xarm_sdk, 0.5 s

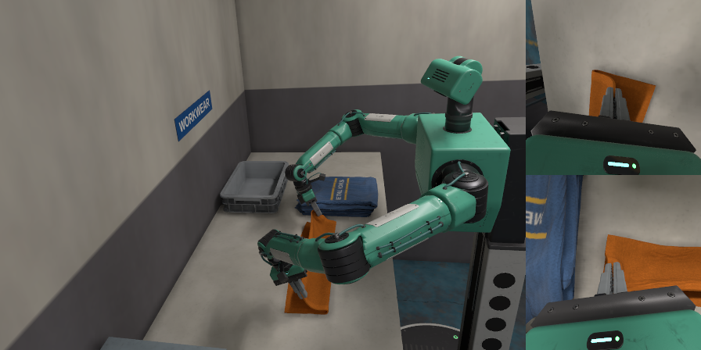R 514 -261 72, -42 0 -91, -25 96 11, 3. L 521 255 74, -40 0 -91, 91 1 -40, 3. Base. Camera 350 1309 1016, 22 -88 -43, -98 -20 -9
right.set_servo_cartesian([514.2, -261.3, 72.3, 172.8, -24.1, -162.6])
right.set_gripper_position(21)
left.set_servo_cartesian([521.3, 255.0, 74.1, -156.2, -0.1, 90.7])
left.set_gripper_position(21)
base.move(0.0, 0.0, 0.0)

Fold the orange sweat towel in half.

right.set_servo_cartesian([549.0, -262.1, 39.7, 170.7, -30.4, -162.0])
right.set_gripper_position(0)
left.set_servo_cartesian([553.5, 255.6, 43.8, -148.2, -0.1, 90.8])
left.set_gripper_position(3)
base.move(0.0, 0.1, 0.0)
